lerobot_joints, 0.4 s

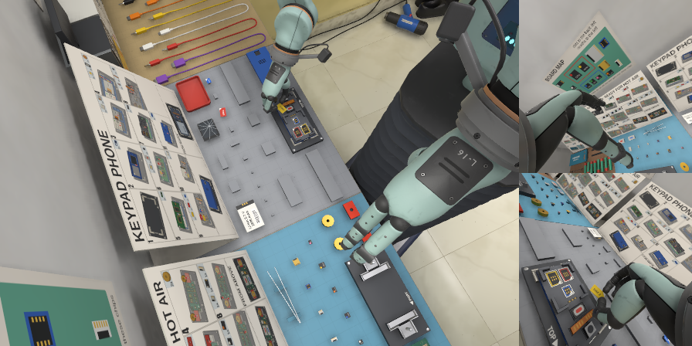R joints 12 95 -65 130 1 -33 113, 279 -344 46, -1 18 -98, 100 5 0, 4, tips 15 27 90, 15 50 92, 6 36 60. L joints 126 38 -87 90 120 -95 108, 471 -29 463, 0 0 -100, -100 0 0, 81, tips 13 10 103, 18 -89 104, 3 -90 105. Torso joints 355. Base. Camera 614 -52 799, -23 -25 -94, -71 70 -1
{"right_j1.pos": 12.3, "right_j2.pos": 94.8, "right_j3.pos": -65.3, "right_j4.pos": 130.0, "right_j5.pos": 1.5, "right_j6.pos": -32.6, "right_j7.pos": 112.9, "right_grip.pos": 5, "right_thumb_x.pos": 14.6, "right_thumb_y.pos": 26.5, "right_thumb_z.pos": 90.2, "right_index_x.pos": 15.1, "right_index_y.pos": 49.6, "right_index_z.pos": 91.9, "right_middle_x.pos": 5.7, "right_middle_y.pos": 36.2, "right_middle_z.pos": 60.0, "left_j1.pos": 126.0, "left_j2.pos": 38.2, "left_j3.pos": -87.1, "left_j4.pos": 90.2, "left_j5.pos": 119.6, "left_j6.pos": -94.5, "left_j7.pos": 108.2, "left_grip.pos": 100, "left_thumb_x.pos": 12.7, "left_thumb_y.pos": 10.3, "left_thumb_z.pos": 103.3, "left_index_x.pos": 17.8, "left_index_y.pos": -89.0, "left_index_z.pos": 104.3, "left_middle_x.pos": 3.4, "left_middle_y.pos": -89.5, "left_middle_z.pos": 105.2, "t1.pos": 354.5, "forward.pos": 0.0, "left.pos": 0.0, "turn_left.pos": 0.0}

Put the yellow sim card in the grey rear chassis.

{"right_j1.pos": 10.9, "right_j2.pos": 89.6, "right_j3.pos": -64.2, "right_j4.pos": 135.7, "right_j5.pos": 8.3, "right_j6.pos": -50.8, "right_j7.pos": 119.9, "right_grip.pos": 3, "right_thumb_x.pos": 14.6, "right_thumb_y.pos": 27.4, "right_thumb_z.pos": 89.9, "right_index_x.pos": 15.0, "right_index_y.pos": 48.7, "right_index_z.pos": 91.6, "right_middle_x.pos": 5.6, "right_middle_y.pos": 36.2, "right_middle_z.pos": 60.5, "left_j1.pos": 126.0, "left_j2.pos": 38.2, "left_j3.pos": -87.1, "left_j4.pos": 90.2, "left_j5.pos": 119.6, "left_j6.pos": -94.5, "left_j7.pos": 108.2, "left_grip.pos": 100, "left_thumb_x.pos": 12.7, "left_thumb_y.pos": 10.3, "left_thumb_z.pos": 103.3, "left_index_x.pos": 17.8, "left_index_y.pos": -89.0, "left_index_z.pos": 104.3, "left_middle_x.pos": 3.4, "left_middle_y.pos": -89.5, "left_middle_z.pos": 105.2, "t1.pos": 354.5, "forward.pos": 0.0, "left.pos": 0.0, "turn_left.pos": 0.0}
